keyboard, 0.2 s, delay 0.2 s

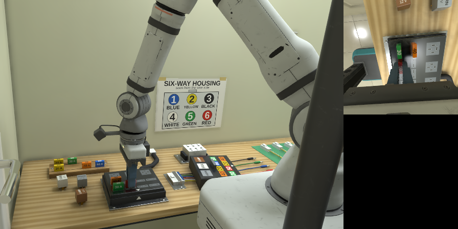R -84 430 734, -1 100 0, -36 0 93, 8. Base. Camera 488, 2 30 95, 100 -7 0

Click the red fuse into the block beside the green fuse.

> f3 x8
